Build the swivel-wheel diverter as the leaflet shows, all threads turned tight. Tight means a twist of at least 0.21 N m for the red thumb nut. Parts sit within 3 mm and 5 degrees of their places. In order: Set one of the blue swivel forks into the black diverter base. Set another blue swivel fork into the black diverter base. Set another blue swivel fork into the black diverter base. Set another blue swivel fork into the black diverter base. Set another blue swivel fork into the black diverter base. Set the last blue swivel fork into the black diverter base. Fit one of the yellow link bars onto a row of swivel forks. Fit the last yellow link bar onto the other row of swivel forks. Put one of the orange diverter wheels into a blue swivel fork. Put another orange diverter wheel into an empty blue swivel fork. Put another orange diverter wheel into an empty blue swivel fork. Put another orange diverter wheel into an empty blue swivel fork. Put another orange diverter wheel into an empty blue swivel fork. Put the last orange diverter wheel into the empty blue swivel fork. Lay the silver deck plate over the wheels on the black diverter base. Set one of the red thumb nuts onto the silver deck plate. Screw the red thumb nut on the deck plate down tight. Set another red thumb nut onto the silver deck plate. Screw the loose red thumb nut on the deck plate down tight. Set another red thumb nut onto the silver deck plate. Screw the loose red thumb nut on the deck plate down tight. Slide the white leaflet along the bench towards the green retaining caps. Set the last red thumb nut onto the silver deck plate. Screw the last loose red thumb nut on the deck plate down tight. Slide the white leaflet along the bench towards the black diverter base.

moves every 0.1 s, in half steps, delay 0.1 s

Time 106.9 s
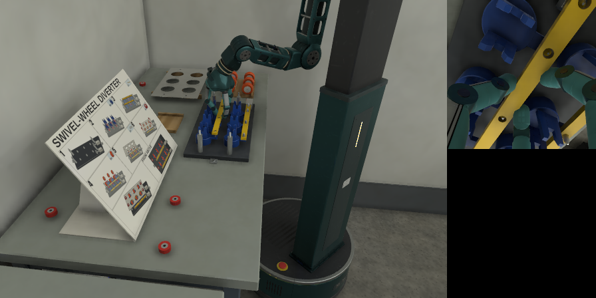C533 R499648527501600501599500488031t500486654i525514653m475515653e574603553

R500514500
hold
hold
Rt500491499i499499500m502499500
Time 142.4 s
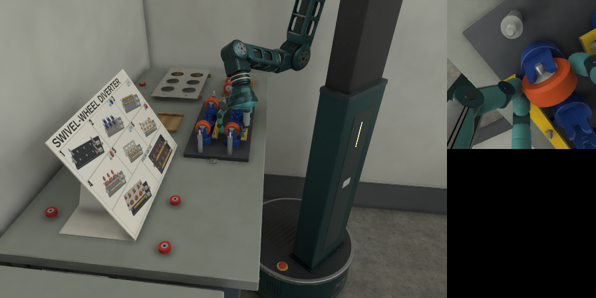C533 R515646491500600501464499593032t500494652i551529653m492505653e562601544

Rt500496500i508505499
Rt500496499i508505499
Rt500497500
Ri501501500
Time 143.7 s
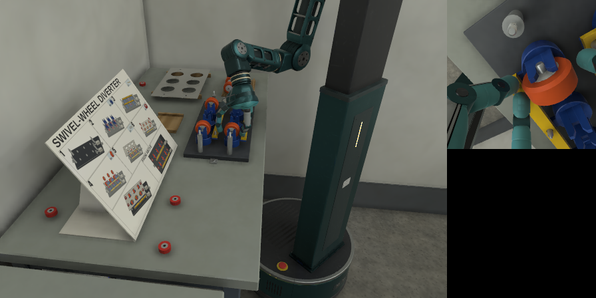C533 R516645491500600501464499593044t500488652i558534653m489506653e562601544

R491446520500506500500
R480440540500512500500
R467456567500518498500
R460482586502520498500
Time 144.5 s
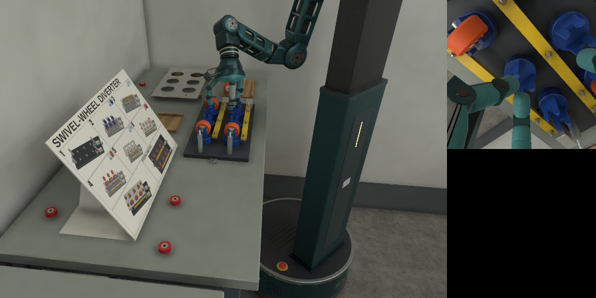C533 R505633514500600500484500599044t500488652i558534653m489506653e560601549

R469500601502526502500
R471500602502528502500
R477502603501528504500
R481502605499528506500
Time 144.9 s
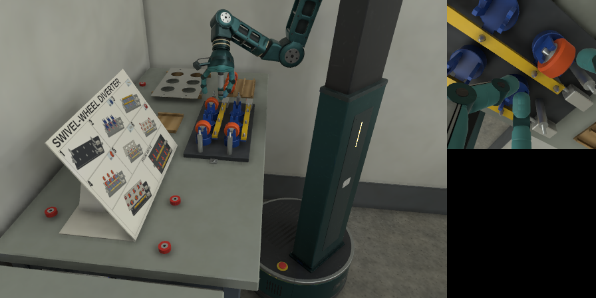C533 R498633535500600500504500600044t500488652i558534653m489506653e560601554

R488502606499528506500
R494500605499528506500
R497502604501528506500
R502502605501528506500
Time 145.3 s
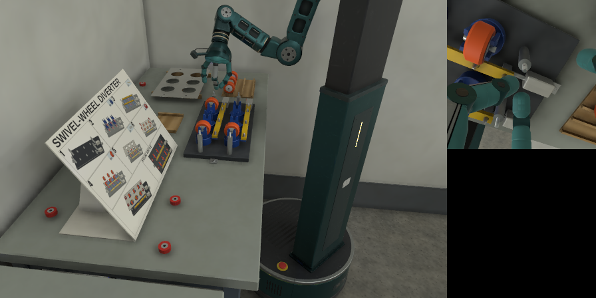C533 R495633558495600498524503597044t500488652i558534653m489506653e561601559

R506502605501528508500
R510500604503526508500
R512500604503524508500
R514502603503522504500
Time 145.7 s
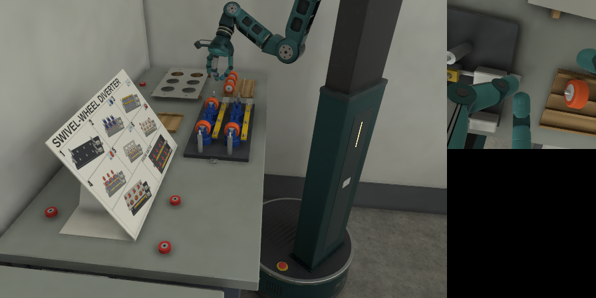C533 R496633580490600500543504590044t500488652i558534653m489506653e562601564

R514516595501520496500
R512530581500518488500
R505542554497514484500
R500542524497508484500
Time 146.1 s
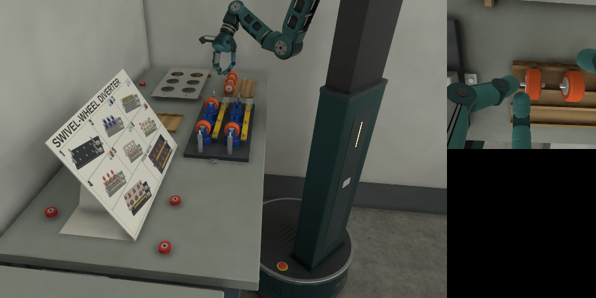C533 R499637600492600501556503583044t500488652i558534653m489506653e560600571

R499528506498504490500
hold
hold
hold
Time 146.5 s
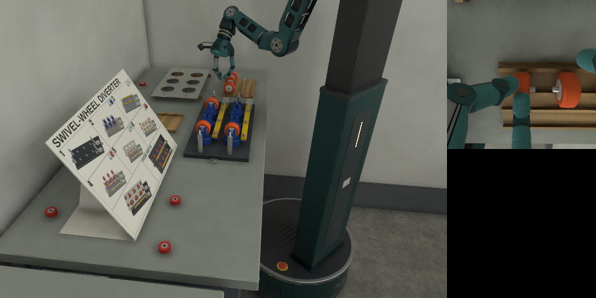C533 R499643603500600500560500580044t500488652i558534653m489506653e557598573

Ri494496500m497502499
Ri492495501m497502500
Ri495497501m494504502
Ri496498502m492504503
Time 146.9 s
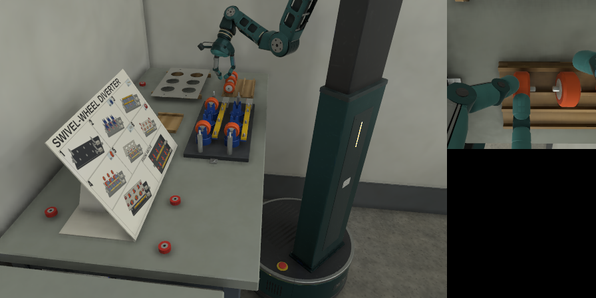C533 R500642603500600500560500580042t500488652i554531653m488507652e557598573

Ri496498501m493504502
Ri496497501m494504501
Ri495497501m494503501
Ri495497501m494504501
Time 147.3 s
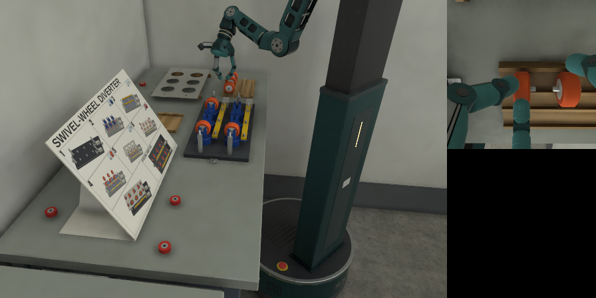C533 R500642603500600500560500580044t500488652i549528654m480512655e557598573

Ri495497501m494504501
Ri495497501m494504501
Ri495497501m494504501
Ri495497500m494503500
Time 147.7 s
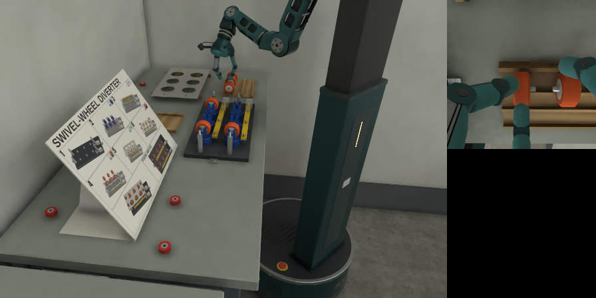C533 R499642603500600500560500580045t500488652i543525656m472516656e557598573

Ri494497500m494503500
Ri494497500m494503500
Ri495497500m494503500
Ri495497500m494503500
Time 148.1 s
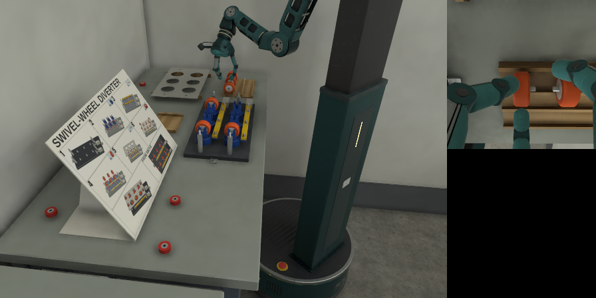C533 R500642603500600500560500580046t500488652i536521656m466520656e557598573

Ri495497500m494503500
Ri495497500m494503499
Ri495497500m495503499
Ri495497500m494503499
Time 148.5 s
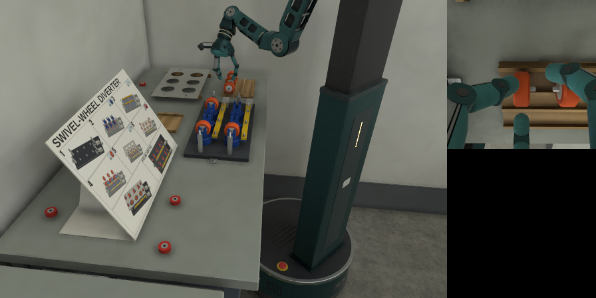C533 R500642603500600500560500580046t500488652i531518656m459524656e557598573

Ri495497499m494504499
Ri494497499m494504499
Ri494497499m494504499
Ri495497499m494504499
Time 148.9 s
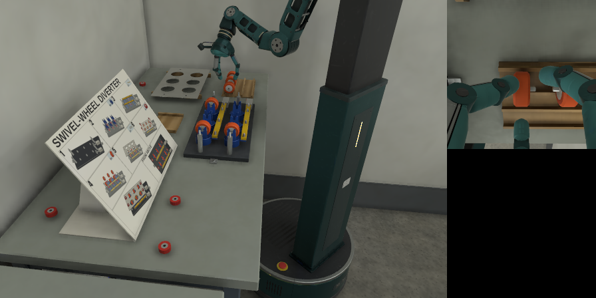C533 R499642603500600500560500580047t500488652i524514655m452528655e557598573

Ri495497499m494503498
Ri495497499m494503498
Ri495497499m495503499
Ri495497499
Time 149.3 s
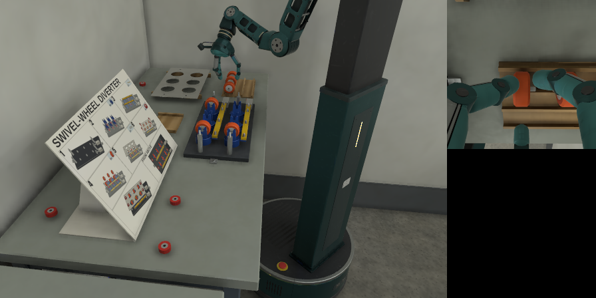C533 R500642603500600500560500580048t500488652i518511654m445532653e557598573

Ri495497499
Ri495497499
R500504500
R500520500
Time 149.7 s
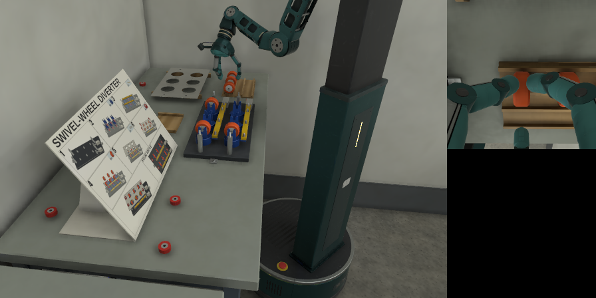C533 R500642603500600500560500580045t500488652i512507653m442534653e557598573

R500538500
R502546500500502498500
R502544500
R502536500
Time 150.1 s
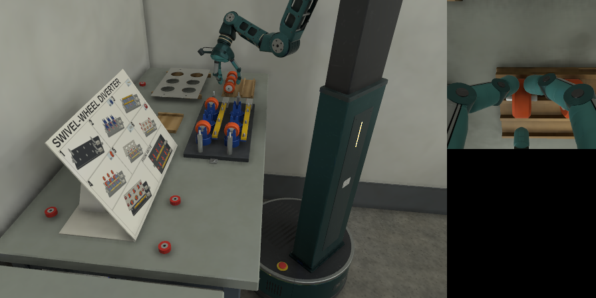C533 R500649603500600500560500580044t500488652i510506653m442534653e558599572

R502526500
R502514502
hold
hold
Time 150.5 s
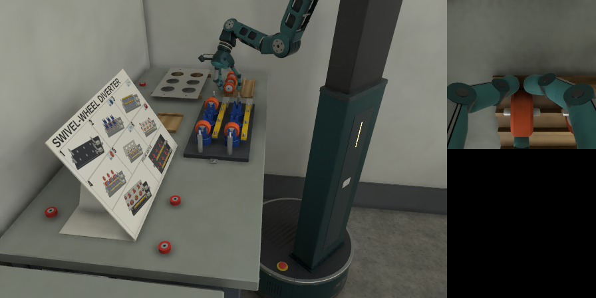C533 R500655603501600500560500580044t500488652i510506653m442534653e558599572

hold
Rt500506499i495497499m508495501
hold
Rm508495501
Ri498499499m508495501
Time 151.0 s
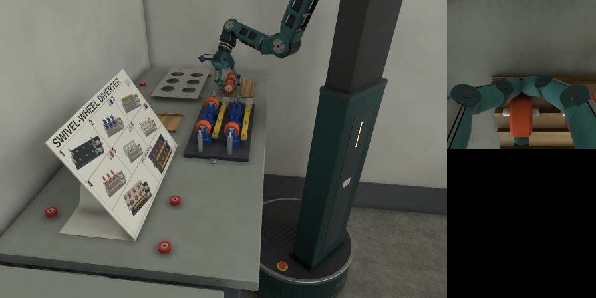C533 R500655603500600500560500580034t500492652i507504652m448530654e558599572

Rm508495500
hold
Rt500503499i497498498
Rt500505498i495497497
Ri494497496
Rt500506497
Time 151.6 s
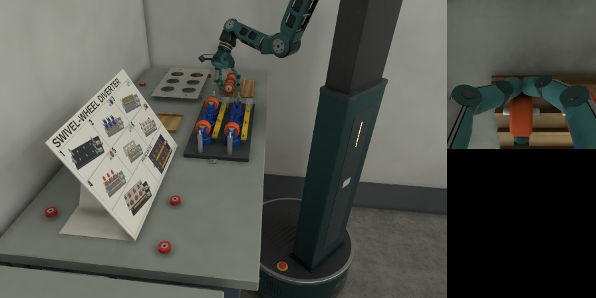C533 R500655603500600500560500580033t500492652i507504652m450529654e559599572

Ri497498498
Ri498499499
R500496500
R500480500
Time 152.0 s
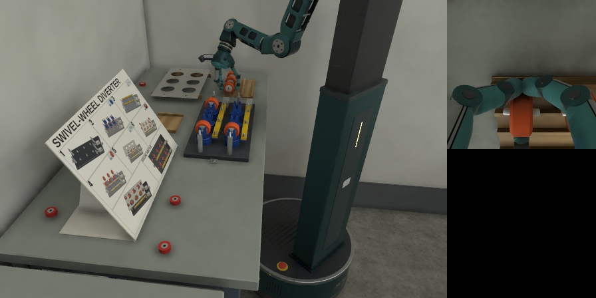C533 R500655603500600500560500580033t500493652i508504652m449529654e559599572

R500458498
R499432492
R495416483
R491414461503500504500
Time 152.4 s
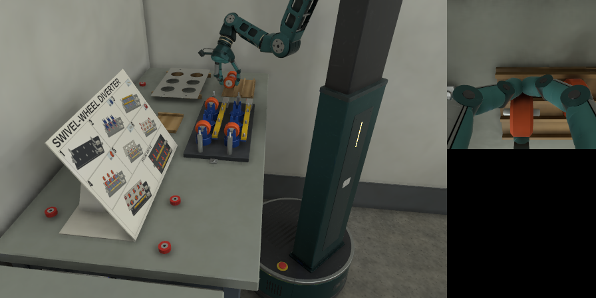C533 R500647602500600500560500580033t500493652i508504652m449529654e558599572

R488426439503500508500
R482452418500500500500
R478474406496500490500
R475488401496500487500
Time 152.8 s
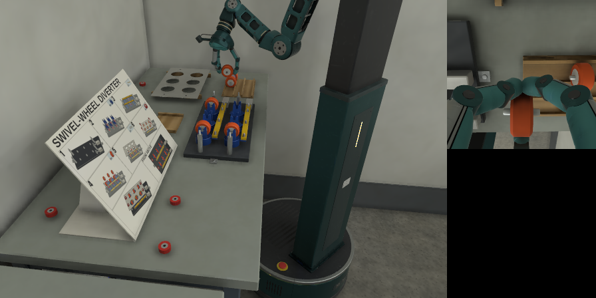C533 R497632591498600501560500580033t500493652i508504652m449529654e558600568

R475494401498500490500
R475498399499500494500
R477498399497500496500
R479498398497500496500
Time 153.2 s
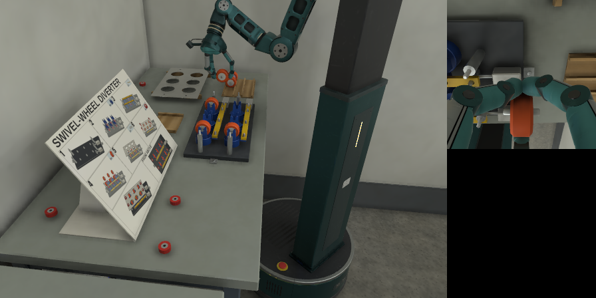C533 R492630570506600500560496580033t500493652i508504652m449529654e556600563

R477498399497500496500
R475498399499500496500
R475498401499500496500
R477498399497500496500
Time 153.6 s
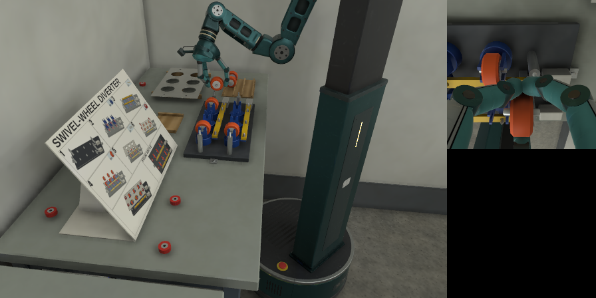C533 R487630548509600500560495580033t500493652i508504652m449529654e552599557

R477498399
R479500402498500498500
R481504412500500498500
R486520442
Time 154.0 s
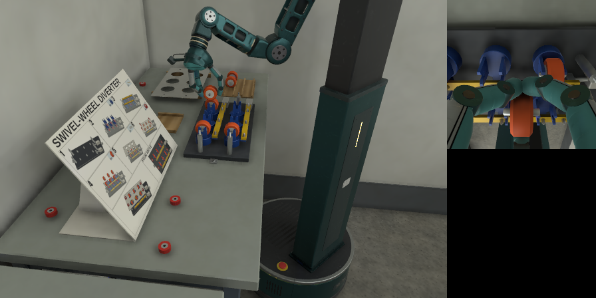C533 R482630527511599499560494580033t500493652i508504652m449529654e547597550

R493532471
R499526492498500500500
hold
hold
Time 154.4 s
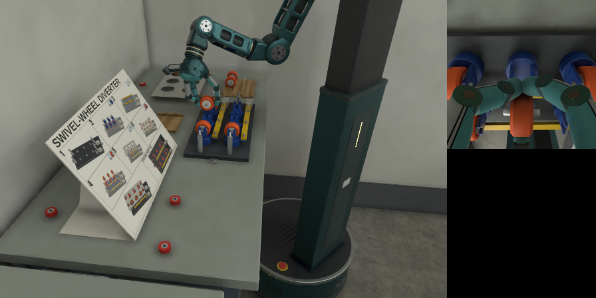C533 R480634518512599499560493580033t500493652i508504652m449529654e545596547

hold
R500512500498500500500
R500524500496500501500
R500530502
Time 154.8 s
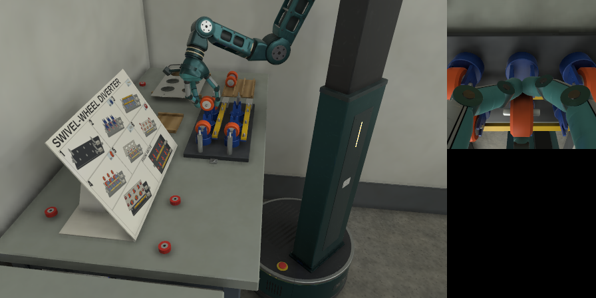C533 R480635518512599498560494580033t500493652i508504652m449529654e546597547

R500528502
R500526502
R500526500
R500528500
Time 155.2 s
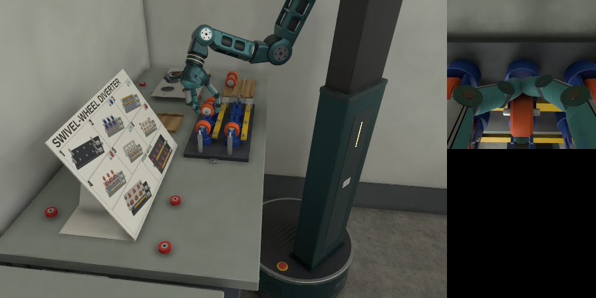C533 R480642518512599497560495580033t500493652i508504652m449529654e547597548

R500526500
R502516500
hold
hold
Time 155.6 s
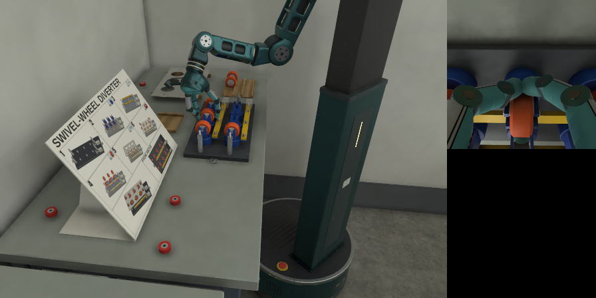C533 R481646518512599497560495580032t500493652i508504652m449529654e548598548

Rt500494501i503502501m494503500
Rt500496499m492505499
Rt500496499i502501500m492505499
Rt500496500m493504499
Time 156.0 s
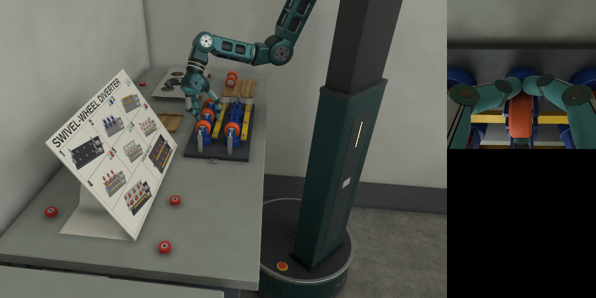C533 R481647518512599497560495580039t500490652i510506653m446531654e548598548

Rt500498501
Rt500500501
Rt500501501m499500500
Rm502499500
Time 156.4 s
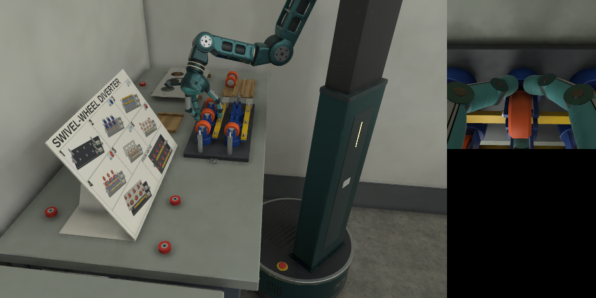C533 R481647518512599497560495580046t500487652i510506652m440535653e548598548

hold
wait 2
R498498500
R496494501
R496478501
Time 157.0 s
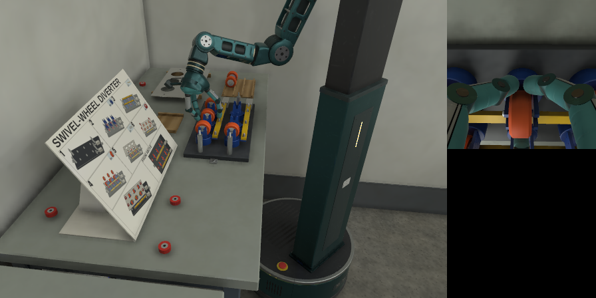C533 R480646518512599497560495580044t500488653i510506652m441534653e548598548

R499464506
R501460532
R505468562
R507484588500500502500
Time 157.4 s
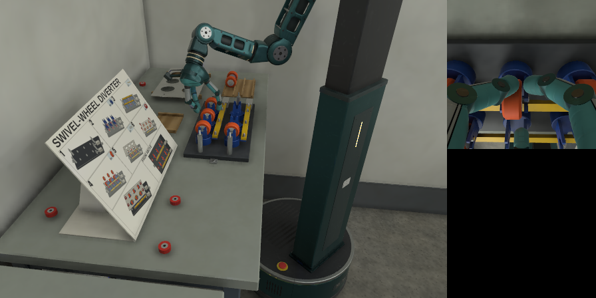C533 R480639523511599497560496580044t500488653i510506652m441534653e547597549

R509498602501500504500
R510504608
R512506607502500502500
R514506605503500504500
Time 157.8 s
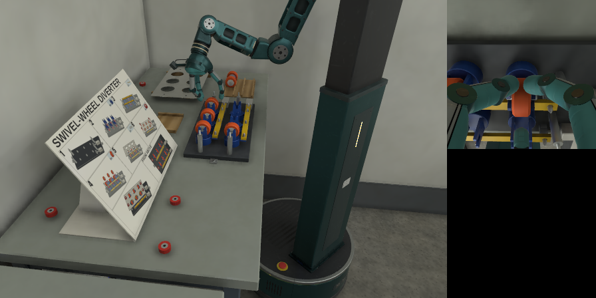C533 R482639544509600497560497580044t500488653i510506652m441534653e551599555

R516504605503500504500
R518504604503500504500
R520506604503500504500
R524506603503500504500
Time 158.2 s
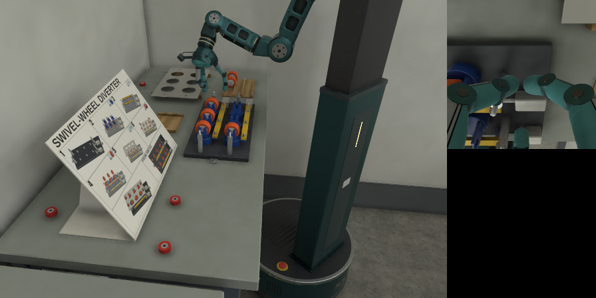C533 R486640566506600498560498580044t500488653i510506652m441534653e553599561

R524504603503500504500
R528504603
R529504600503500504500
R532504602
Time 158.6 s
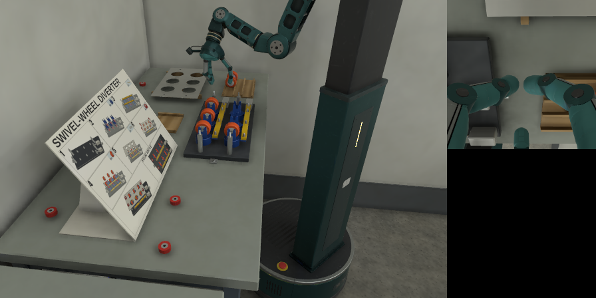C533 R491641588504600499560499580044t500488653i510506652m441534653e554599568

R532504602500500502500
R531504600500500502500
R532506594502500502500
R527504576502500502500
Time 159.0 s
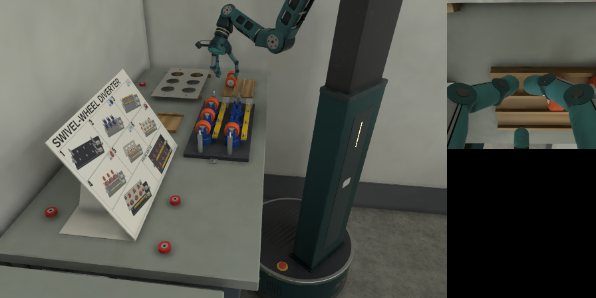C533 R498642609501600499560500580044t500488653i510506652m441534653e554597577

R520502555
R509500527
hold
R500500500
